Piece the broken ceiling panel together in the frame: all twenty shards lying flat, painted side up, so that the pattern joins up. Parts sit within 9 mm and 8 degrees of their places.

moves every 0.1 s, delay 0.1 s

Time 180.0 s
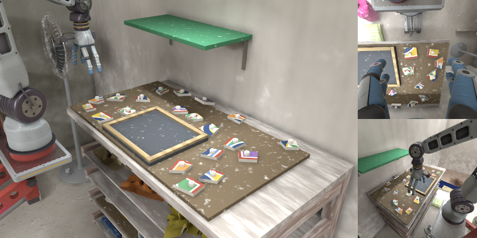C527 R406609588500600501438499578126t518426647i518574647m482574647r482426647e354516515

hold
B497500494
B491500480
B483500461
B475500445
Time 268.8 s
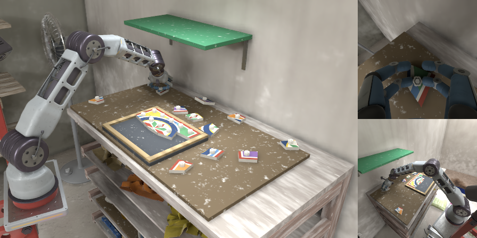C527 R479662664508574566599500488017t518482631i518515631m482516631r482483631e416581557

Rt500504500i500495500m500500499
Rt500504500i500495500
Rt500504500i500495500
Rt500504500i500495500
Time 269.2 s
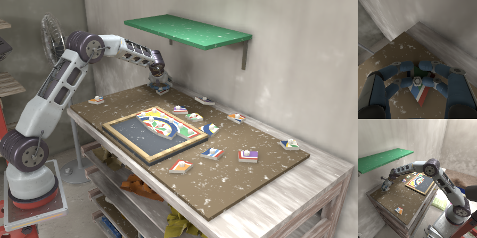C527 R479662664508575566599500488006t518487631i518509631m482517630r482482630e416581557

Rt500504500i500495500
Rt500504500
Rt500504500
hold
Rt500504499
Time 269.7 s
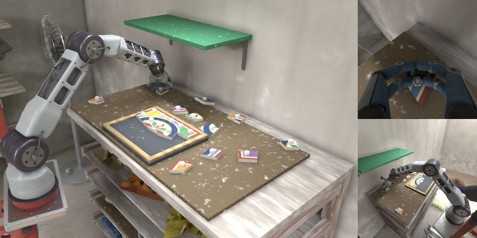C527 R479662664508575566599500488000t518493631i518506631m482517630r482482630e416581557

Rt500500499i500498499m500499500r500501500
Rt500501498i500496497m500497499r500503499
hold
Ri500496498r500503499
Rm500497499r500503499
R500497500
R500492500
R501484494
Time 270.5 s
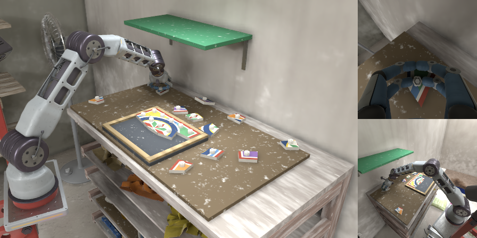C527 R479661664508575566599500488000t518492630i518504630m482516630r482483630e416581557

R503478483
R507478467500501500500
R509484452500502500500
R511492441500503500500
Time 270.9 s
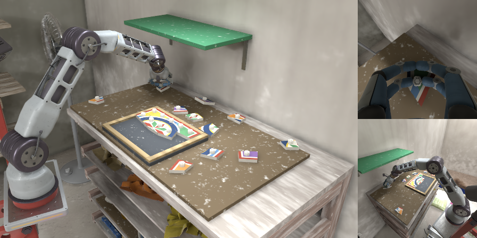C527 R482653652509574566599500487000t518492630i518504630m482516630r482483630e413574548

R511496437500504500500
R512497436500504500500
R512496436500503500500t500501499
R512494437500503500500
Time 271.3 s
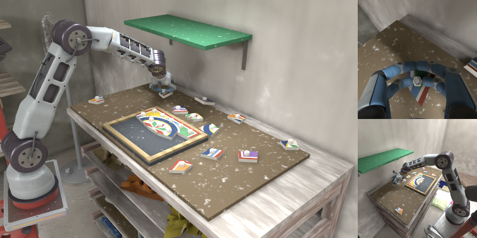C527 R486652626512574566598500482000t518492630i518504630m482516630r482483630e410566534

R511493437499504500500
R511492437499504501500
R512492437499504501500
R512492438500504500500
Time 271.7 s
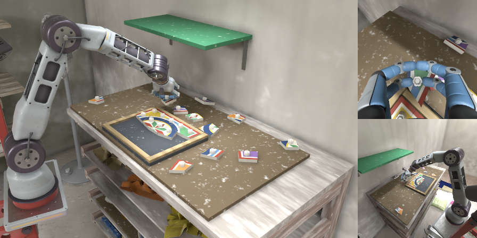C527 R491649601516574565597500477000t518491630i518504630m482516630r482483630e406561522

R511492438500505500500i500498498
R512493437499504500500
R512494437499504500500
R512497437499504500500
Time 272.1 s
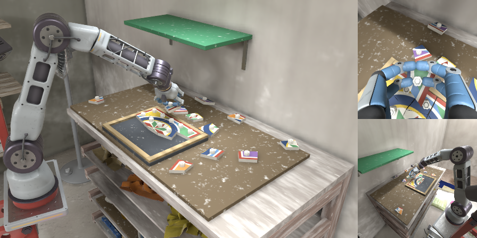C527 R495646575520574564596500471000t518491630i518504630m482516630r482483630e402558512

R512498437500504500500
R512501437500503501500
R511504437500503500500
R510510443499503500500
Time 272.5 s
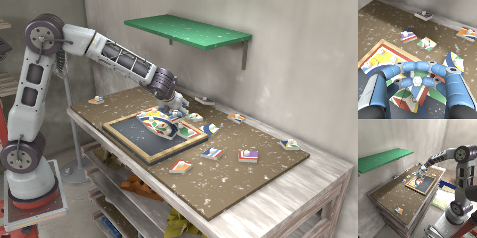C527 R500646550523574564594500466000t518491630i518504630m482516630r482483630e402557504

R508515453
R506517468499502500500
R504516483
R501511494
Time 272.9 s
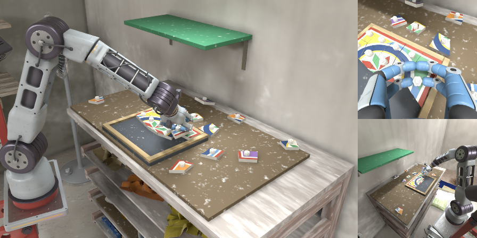C527 R502652535525574563593500464000t518491630i518504630m482516630r482483630e406559500

hold
R500501500
hold
R500500500
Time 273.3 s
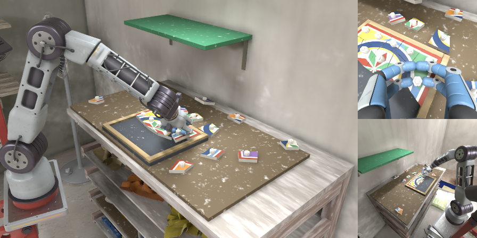C527 R503654535525574562593500464000t518491630i518504630m482516630r482483630e407559500

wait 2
R500500500500499500500
R500502500
R500505499
R500508500500500499500
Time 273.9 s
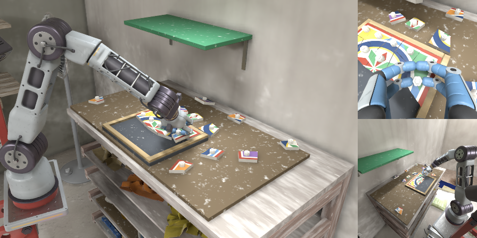C527 R503654535524574562593500464000t518491630i518504630m482516630r482483630e407559500

R500509500t500501499i500498499
R500508500
R500506500
R500504500
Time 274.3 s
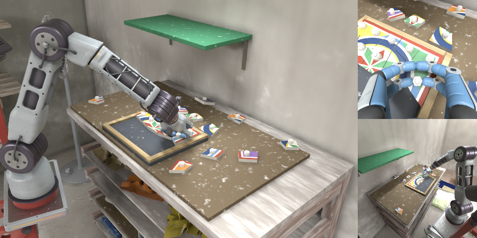C527 R503658535525574562593499464000t518491630i518504630m482516630r482483630e409560499

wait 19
Ri500497499
hold
hold
hold
hold
R500499500t500499500i500501499m500498499r500501499
Rt500492501i500510501m500503500r500497500
R500498500t500486501i500519500m500508500r500493500
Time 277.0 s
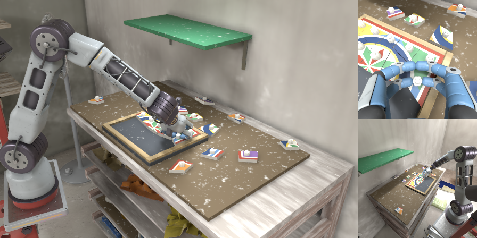C527 R503658535525574562593499464001t518489630i518506630m482517630r482483630e409560499

R500497500t500485502i500520501m500509501r500492501
R500493500i500514500m500507500
R502488501t500496500i500506500m500503500r500497500
R513483504500502500500
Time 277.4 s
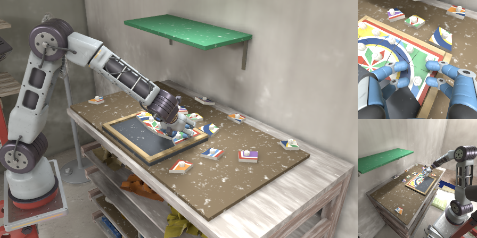C527 R503655535525574562593499464034t518475632i518525631m482525630r482475631e407559500

R526481508500504500500t500500499
R541485514499508500500
R552490520498511499500
R558496525498513499500
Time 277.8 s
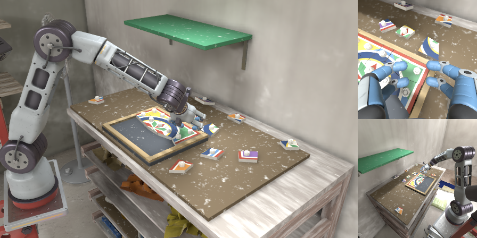C527 R518649540531575559590498456034t518474631i518525631m482525630r482475630e413562502

R558498528498515499500
R556500532497516498500
R554501536497517498500
R549504541497518498500
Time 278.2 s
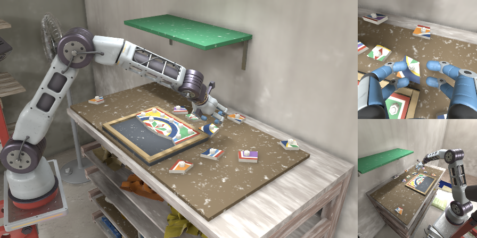C527 R541649552543577548578495438034t518475631i518525631m482525630r482475630e426570510

R544508546497519498500
R536512552497520498500
R529516555497520499500
R518514559497520499500
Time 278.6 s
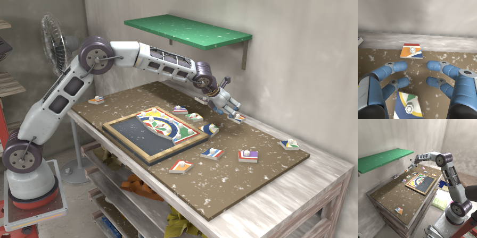C527 R556653571554578532560492420034t518475631i518525631m482525630r482475630e436580523

R509511561496519499500
R498505562496519499500
R491503561497519499500
R483500560497518499500
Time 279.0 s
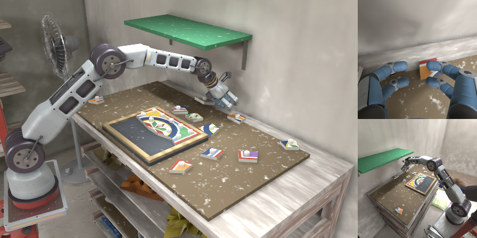C527 R557656595560579514537488408034t518475631i518525631m482525630r482475630e438590541

R478501559497517500500
R473500557497516500500
R470500553498514500500
R471501546499511500500
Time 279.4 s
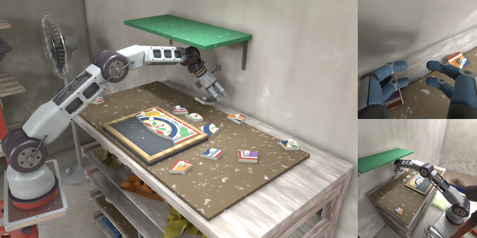C527 R547656618561579498517485403034t518475631i518525631m482525630r482475630e436602559

R475502538499509500500
R482504526
R488504516499502500500
R495502506
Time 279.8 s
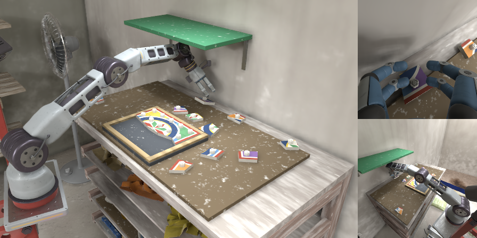C527 R539657629560579492508483402034t518475631i518525631m482525630r482475630e434610568

hold
hold
hold
R500505499t500502500i500498500m500498500r500502500
R499511499t500506500i500495500m500495500r500505500
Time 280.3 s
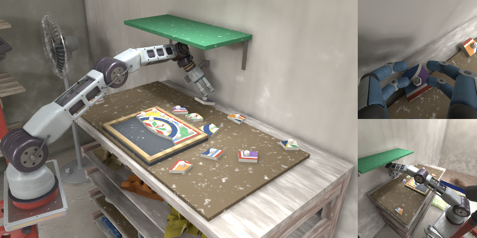C527 R539657630560579492508483402034t518475631i518525631m482525630r482475630e434610569

R499514498
R499513498i500495500m500495500r500505500
R500509498t500502500i500495500m500495500r500505500
R501506499t500502500i500495500m500495500r500505500
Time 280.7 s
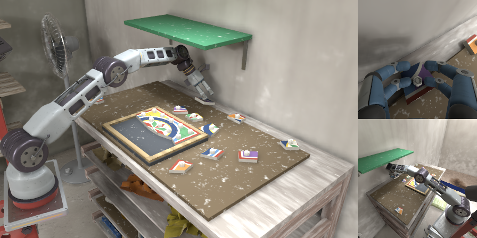C527 R538663629560579492509483402023t518480631i518520631m482520630r482480630e434609568

Rt500503500i500495500m500495500r500505500
Rt500503500i500495500m500495500r500500501
Rt500504500i500495500m500501500r500499500
Rt500504500i500495500m500501500
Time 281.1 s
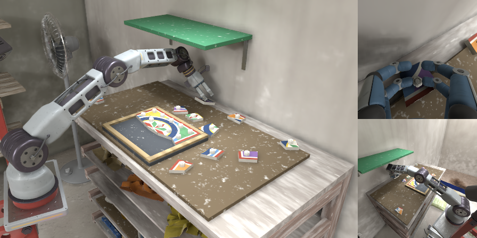C527 R539663629560579492509483402014t518483631i518514631m482516631r482483631e434609568

Rt500504500i500495500
Rt500504499i500495500
Rt500504499i500495500
Rt500504500i500495500
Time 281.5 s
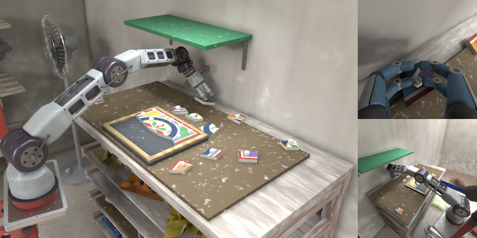C527 R539663629560579492509483402004t518488631i518508631m482517630r482482630e434609568

Rt500503500
Rt500503500
Rt500503500
Rt500504499
Rt500504499
Rt500501498i500496497m500497499r500503499
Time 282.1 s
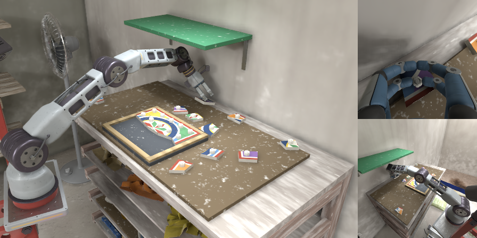C527 R539663629560579492509483402000t518492630i518505631m482516630r482483630e434609568

Ri500495497
Ri500494497m500496499r500504499
Ri500495498
R500498500t500502499
R500493500
R495487502500499500500
R485482503500497500500
